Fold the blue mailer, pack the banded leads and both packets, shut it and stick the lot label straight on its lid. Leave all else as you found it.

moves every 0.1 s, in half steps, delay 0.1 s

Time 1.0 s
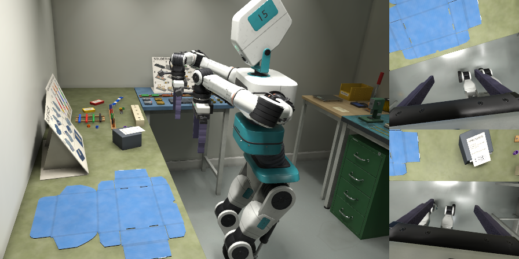C521 R485642645500600500486500599128e505585717 L511639549500600500486500599128e559583493

hold
B500500503
B500500511
B500500521
B500500532
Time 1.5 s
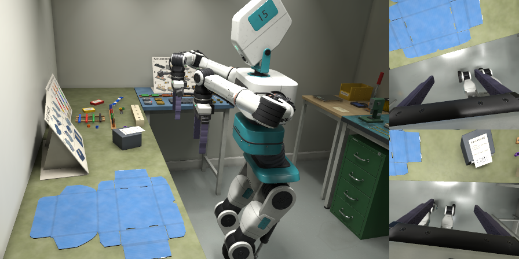C521 R484642643500600500484500599128e504585716 L512639548500600500484500599128e561583492

R499500498 L501500497 B500500542
B500500551
B500500559
B500500565
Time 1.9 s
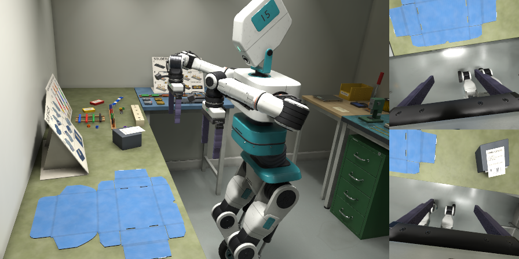C521 R482642628500600500471500596128e493585704 L524639537500600500471500596128e577583489

R501500497 L502500499 B500500570
B500500574
B500500577
B500500577
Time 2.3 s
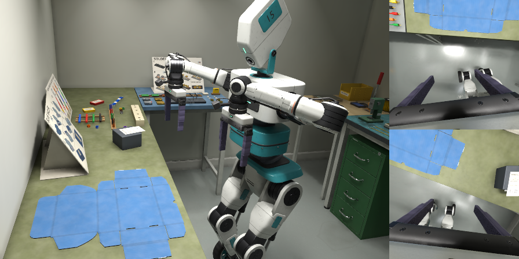C521 R484642603500600500450500587128e478585680 L545639524500600500450500587128e607583489

B500500577
B500500575
B500500571
B500500565
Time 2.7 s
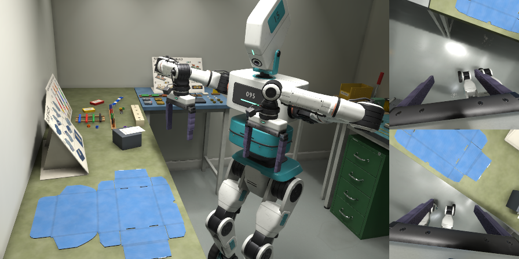C521 R492642578500600500431500573128e468585652 L569639515500600500431500573128e638583496

B500500559
B500500552
R499500503 L498500501 B500500543
B500500533
